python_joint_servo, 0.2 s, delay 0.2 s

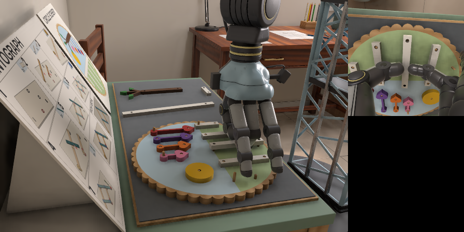R joints -33 73 1 97 4 9 -55, 566 353 797, 0 4 -100, 8 100 4, 6, tips 0 -16 158, 30 110 168, 0 14 160, -30 110 168. Torso joints 776. Camera 882 869 1123, -29 -86 -42, -95 31 2
arm.servo_j([-0.572, 1.274, 0.026, 1.697, 0.062, 0.148, -0.968])
arm.gripper.move(0.006)
arm.move_thumb(0.000, -0.016, 0.158)
arm.move_index(0.030, 0.110, 0.168)
arm.move_middle(0.000, 0.014, 0.160)
arm.move_ring(-0.030, 0.110, 0.168)
torso.move(0.776)

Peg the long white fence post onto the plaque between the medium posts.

arm.servo_j([-0.572, 1.285, 0.026, 1.690, 0.060, 0.144, -0.967])
arm.gripper.move(0.003)
arm.move_thumb(0.000, -0.015, 0.157)
arm.move_middle(0.000, 0.012, 0.159)
